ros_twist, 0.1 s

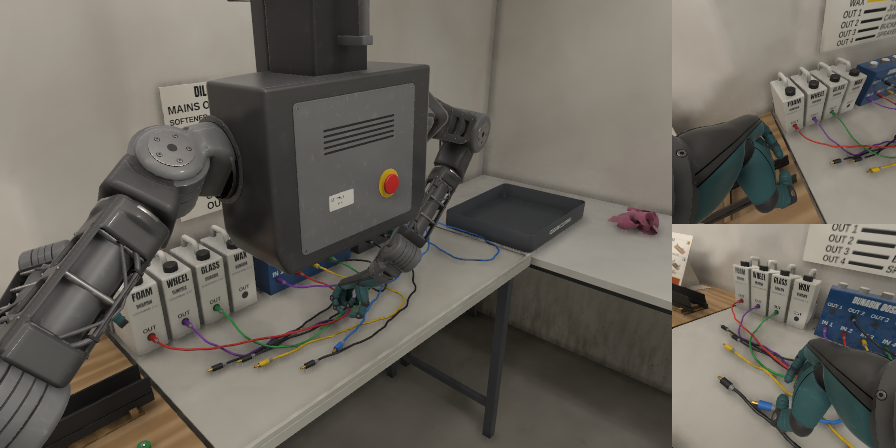R 178 -211 85, -5 39 -92, 99 13 0, 10, tips 17 29 106, 17 65 108, 7 44 74, -10 40 66. L 301 274 249, -20 -41 -89, -98 8 18, 11, tips 17 -29 106, 17 -66 108, 7 -43 74, -10 -40 66. Base. Camera -588 515 789, 68 -62 -39, -69 -73 -3

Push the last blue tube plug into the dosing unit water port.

right_twist: {linear: {x: -0.007, y: -0.005, z: -0.070}, angular: {x: 0.00, y: 0.00, z: 0.00}}
right_gripper: {position: 0.010}
right_thumb: {thumb_x: 0.000, thumb_y: 0.000, thumb_z: 0.000}
right_index: {index_x: 0.000, index_y: 0.000, index_z: 0.000}
right_middle: {middle_x: 0.000, middle_y: 0.000, middle_z: 0.000}
right_ring: {ring_x: 0.000, ring_y: 0.000, ring_z: 0.000}
left_twist: {linear: {x: 0.000, y: 0.000, z: 0.000}, angular: {x: 0.00, y: 0.00, z: 0.00}}
left_gripper: {position: 0.011}
left_thumb: {thumb_x: 0.000, thumb_y: 0.000, thumb_z: 0.000}
left_index: {index_x: 0.000, index_y: 0.000, index_z: 0.000}
left_middle: {middle_x: 0.000, middle_y: 0.000, middle_z: 0.000}
left_ring: {ring_x: 0.000, ring_y: 0.000, ring_z: 0.000}
cmd_vel: {linear: {x: 0.000, y: -0.003}, angular: {z: 0.00}}
